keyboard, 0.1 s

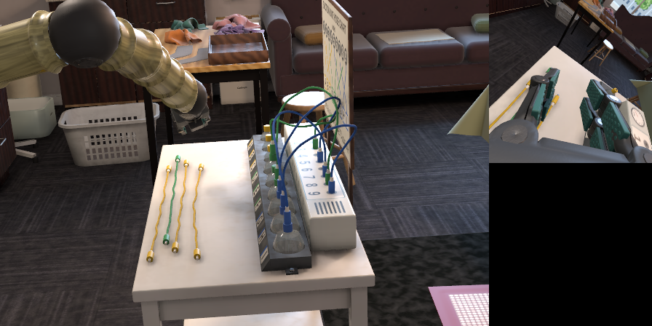R -166 553 1918, -6 47 88, 94 -27 21, 44. Base. Camera 1515, -2 33 94, 100 6 0

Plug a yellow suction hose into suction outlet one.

> f10 w14 i2 e3 j3
